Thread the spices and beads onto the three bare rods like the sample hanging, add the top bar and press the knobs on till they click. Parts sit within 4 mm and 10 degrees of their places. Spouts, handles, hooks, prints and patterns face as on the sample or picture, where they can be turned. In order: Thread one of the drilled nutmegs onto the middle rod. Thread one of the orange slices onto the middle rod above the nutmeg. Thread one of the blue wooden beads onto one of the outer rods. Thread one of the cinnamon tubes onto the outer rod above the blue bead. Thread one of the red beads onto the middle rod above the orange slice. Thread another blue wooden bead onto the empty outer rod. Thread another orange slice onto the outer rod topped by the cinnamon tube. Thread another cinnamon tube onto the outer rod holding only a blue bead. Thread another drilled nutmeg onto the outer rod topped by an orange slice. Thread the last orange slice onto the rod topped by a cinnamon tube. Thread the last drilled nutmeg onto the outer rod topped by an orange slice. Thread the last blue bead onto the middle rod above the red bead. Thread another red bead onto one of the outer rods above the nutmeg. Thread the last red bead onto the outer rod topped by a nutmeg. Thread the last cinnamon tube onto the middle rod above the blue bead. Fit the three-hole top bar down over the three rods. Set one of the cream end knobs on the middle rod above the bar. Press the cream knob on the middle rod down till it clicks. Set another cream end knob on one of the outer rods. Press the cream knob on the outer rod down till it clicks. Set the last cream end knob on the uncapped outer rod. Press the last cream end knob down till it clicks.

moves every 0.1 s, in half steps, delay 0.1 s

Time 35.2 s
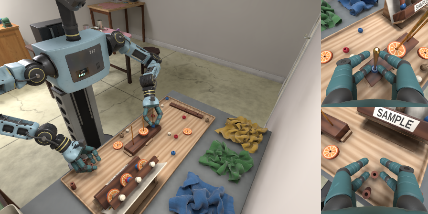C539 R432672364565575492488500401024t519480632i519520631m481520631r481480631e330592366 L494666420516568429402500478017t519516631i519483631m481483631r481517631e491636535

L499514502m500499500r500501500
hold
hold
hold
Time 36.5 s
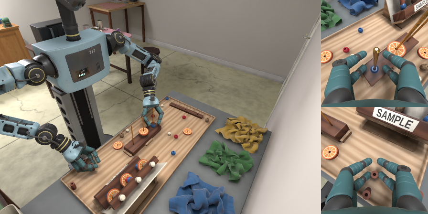C539 R432672364566575491487500401011t519487631i519514631m481515632r481485631e329592366 L494660420516568429402500478033t519525631i519475631m481474631r481526631e492634535

R500472503 L501406521r500499500e522464502
R508448509m500496499 L513406535500492500500e522456514
R516424518r500504499 L530410546500486500500
R531410532 L551434555500478500500
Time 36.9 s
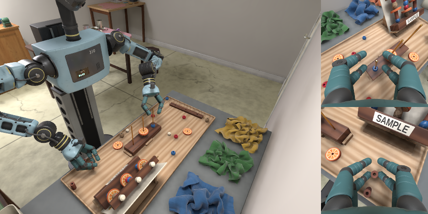C539 R433666365566575491487500401012t519486631i519514631m481515632r481485632e329586367 L496644424518568429403500475033t519525631i519475631m481475631r481525631e496627537

R546406546m500495499 L570462557500472500500
R561412558r500505498 L585496556500470500500
R569422561501502498500m500495498e546704483 L596524552500470500500
R574430565m500495498e600720489 L598548546500474500500
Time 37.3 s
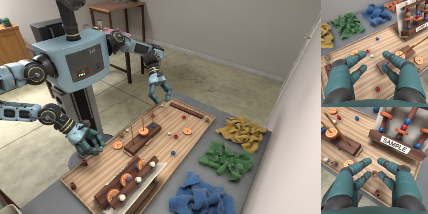C539 R443648374566575491487500401012t519486631i519514631m481515632r481485632e332604365 L511639436531568434410500457033t519525631i519475631m481475631r481525631e495622546

R580438573500502500500m500494498r500505498e646678492 L598562543500478500500
R585444579500504500500m500494498r500505497e673620495 L593574540501484498500
R587450583r500506497e678572502 L590580537500488497500
R587456583500506500500e673532505 L575580531
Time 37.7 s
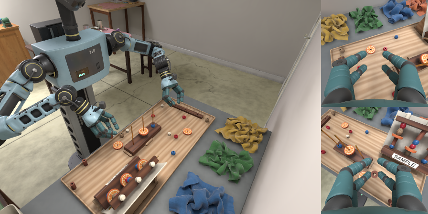C539 R456638386565575490485500401012t519486631i519514631m481515632r481485631e360630364 L527650442538569438415500448033t519525631i519475631m481475631r481525631e492621551

R587460583500508500500e667508516 L562574525500496500500
R587466583498508499500m500493498 L541562516
R589470584498508499500m500493497r500506498 L525546510500498500500
R589478584498510499500 L512530504
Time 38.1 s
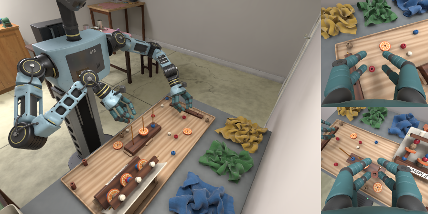C539 R473631401564575487480500402012t519486631i519514631m481515632r481485631e390630369 L538663446539569439416499446033t519525631i519475631m481475631r481525631e491623552

R587482583501512498500r500507498 L503514502
R581492575501512498500m500493497e597480561 L497506500
R571498565501510498500e575480553
R552506548
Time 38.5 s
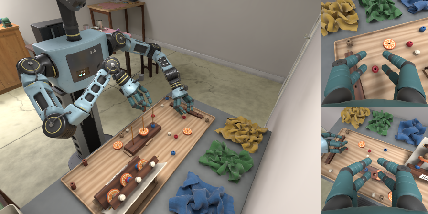C539 R489629416563576481473499404012t519486631i519514631m481514631r481485631e410626381 L540666447540568439416500446033t519525631i519475631m481475631r481525631e491624552

R534512531502504497500m500492498
R518514516
R505512506501502498500r500508497
Rr500509497
